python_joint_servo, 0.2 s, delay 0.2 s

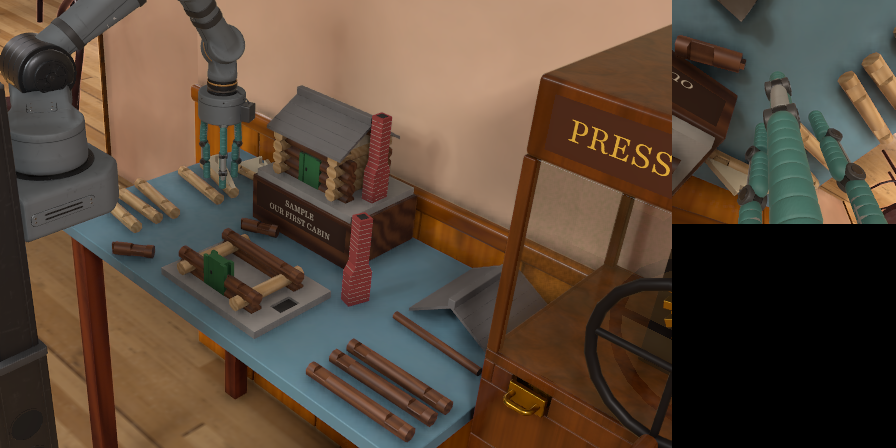R joints -61 68 49 100 -9 36 80, 519 94 121, -1 0 -100, -100 9 1, 54. Torso joints 862. Base. Camera -585 -1221 997, 65 57 -50, 69 -73 7
arm.servo_j([-1.072, 1.186, 0.862, 1.745, -0.164, 0.636, 1.389])
arm.gripper.move(0.054)
torso.move(0.862)
base.move(0.000, 0.000, 0.000)

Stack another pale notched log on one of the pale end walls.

arm.servo_j([-1.095, 0.971, 0.968, 1.513, -0.191, 0.769, 1.622])
torso.move(0.863)
